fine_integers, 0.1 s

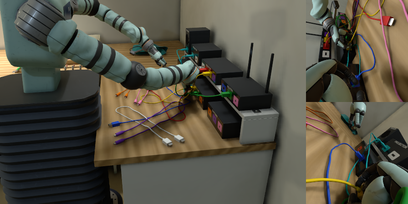R 556 126 22, 13 27 -95, 26 92 29, 7, tips 14 24 90, 16 52 90, 5 37 62. L 487 337 72, 48 21 -85, -41 91 -1, 8, tips 14 -25 90, 15 -54 92, 5 -37 62. Base. Camera 233 -1032 531, 13 90 -43, 99 -15 -2
55607,12599,2210,4258,29831,4380,734,1450,2421,9035,1577,5171,8993,546,3657,6215,48732,33672,7211,-5531,25368,1489,776,1447,-2506,9025,1454,-5414,9180,512,-3670,6222,0,0,0

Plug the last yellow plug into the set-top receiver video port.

55865,12538,2290,4304,29845,4410,1202,1401,2275,9096,1277,5871,9193,545,3589,6212,48815,33687,7152,-5534,25371,1481,773,1453,-2445,9026,1434,-5375,9173,558,-3680,6275,-10,4,3
